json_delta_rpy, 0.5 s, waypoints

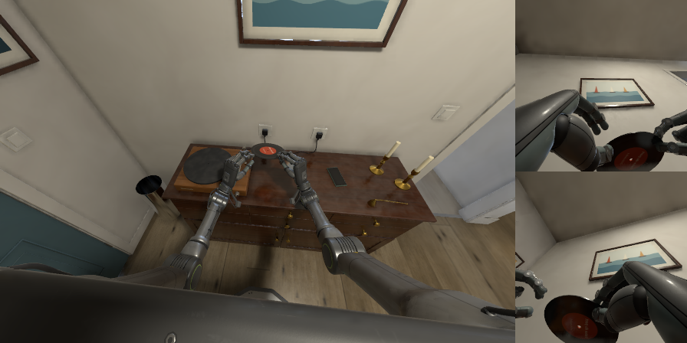R 736 -44 1023, 65 75 8, 9 -18 98, 0, tips 18 49 147, 28 64 149, 8 63 149, -12 51 67, -26 49 61. L 699 98 1032, 79 -61 2, -8 -13 -99, 26, tips 18 -34 148, 28 -78 149, 7 -78 149, -12 -48 79, -26 -46 71. Camera 134 8 1611, 65 6 -76, 10 -100 0

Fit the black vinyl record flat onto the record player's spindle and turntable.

{"right": {"position": {"x": -0.1, "y": 0.0, "z": 0.4}, "rotation": {"roll": 0.1, "pitch": 0.0, "yaw": 0.0}, "thumb": {"thumb_x": 1.3, "thumb_y": 13.8, "thumb_z": -4.9}, "index": {"index_x": -1.5, "index_y": -7.2, "index_z": -2.8}, "middle": {"middle_x": -1.4, "middle_y": -7.5, "middle_z": -3.1}, "ring": {"ring_x": -0.3, "ring_y": -0.5, "ring_z": 0.0}, "little": {"little_x": 0.7, "little_y": -0.7, "little_z": 0.5}}, "left": {"position": {"x": 20.8, "y": -21.0, "z": 0.3}, "rotation": {"roll": 1.2, "pitch": 0.7, "yaw": 0.0}, "grip": 0.15, "thumb": {"thumb_x": 0.0, "thumb_y": -4.0, "thumb_z": 0.0}, "index": {"index_x": 0.0, "index_y": 5.0, "index_z": 0.0}, "middle": {"middle_x": 0.0, "middle_y": 5.8, "middle_z": 0.0}, "ring": {"ring_x": -0.1, "ring_y": 0.5, "ring_z": -0.3}, "little": {"little_x": 0.3, "little_y": 0.1, "little_z": 0.0}}}
